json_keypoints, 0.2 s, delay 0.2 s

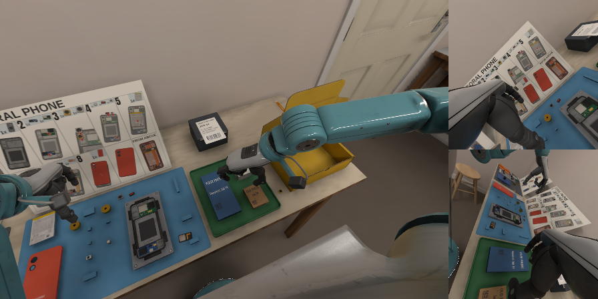R 344 -170 130, -2 -3 -100, 56 83 -4, 40, tips 15 9 115, 15 85 117, 6 44 75. L 432 209 178, 0 0 -100, -100 0 0, 54, tips 15 3 125, 15 -89 124, 6 -43 74. Base. Head -23 52. Camera 126 -29 587, 57 -24 -78, -39 -92 0
{"right": {"points": [347.3, -166.8, 250.4, 327.6, -195.3, 131.6, 361.1, -145.6, 129.3], "thumb": [15.3, 9.3, 115.5], "index": [15.2, 84.7, 116.7], "middle": [6.3, 43.8, 74.5]}, "left": {"points": [432.5, 209.1, 297.5, 395.5, 209.1, 177.5, 469.2, 209.0, 177.5], "thumb": [15.4, 2.7, 124.8], "index": [15.3, -88.8, 123.8], "middle": [5.9, -43.2, 74.1]}, "base": [0.0, 0.0, 0.000], "head": [-0.400, 0.900]}

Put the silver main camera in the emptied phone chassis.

{"right": {"points": [347.3, -166.9, 250.3, 327.6, -195.4, 131.6, 361.2, -145.6, 129.3], "thumb": [15.4, 9.3, 115.1], "index": [15.2, 85.2, 117.0], "middle": [6.3, 43.8, 74.8]}, "left": {"points": [455.7, 195.7, 255.2, 432.8, 197.5, 134.9, 482.0, 195.0, 135.6], "thumb": [15.5, -15.0, 108.4], "index": [16.5, -71.6, 107.7], "middle": [5.9, -43.1, 74.1]}, "base": [0.1, -0.1, 0.000]}
